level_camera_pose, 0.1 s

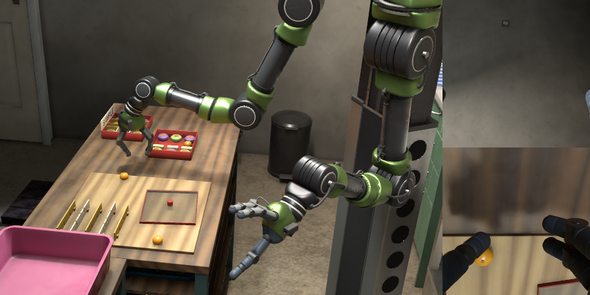R -258 936 1822, 14 99 1, 99 -15 5, 48, tips 0 -33 145, 12 32 146, -12 32 147. L 54 689 960, -74 0 -67, 0 100 0, 126, tips 0 75 145, 12 -74 147, -12 -74 147. Base. Camera 1023, 1 45 89, 100 -3 0
R436734706514599501599485505048t500500500i500500500m500500500 L514672490426500433500600500126t500500500i500500500m500500500 B500500500

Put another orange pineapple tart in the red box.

R427737694503600501600497508048t500501500
